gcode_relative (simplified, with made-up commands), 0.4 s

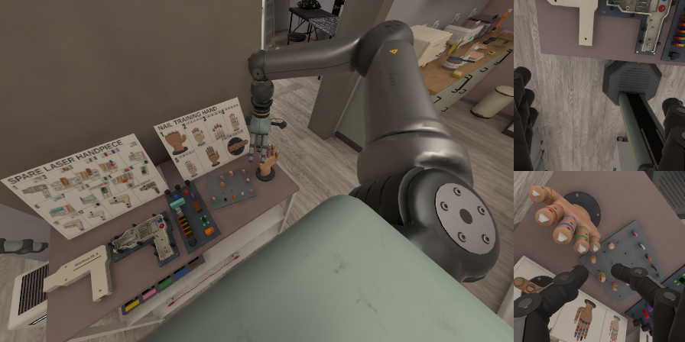R 534 -352 227, -7 7 -100, -72 69 10, 22, tips 0 -21 145, 23 97 134, 0 20 146, -23 98 133. L 427 338 390, 0 0 -100, 0 -100 0, 126, tips 0 76 145, 23 -74 147, 0 -74 147, -23 -74 147. Base. Head -35 53. Camera 116 -43 745, 49 -34 -80, -57 -82 0

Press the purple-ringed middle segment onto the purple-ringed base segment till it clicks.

T1 G91 G1 X0.4 Y38.1 Z-21.4 A-1.4 B-1.5 C-38.7 S23.3
T1 M100 (ring) 0.0 1.3 -0.9
T2 G91 G1 X-0.4 Y0.0 Z0.2
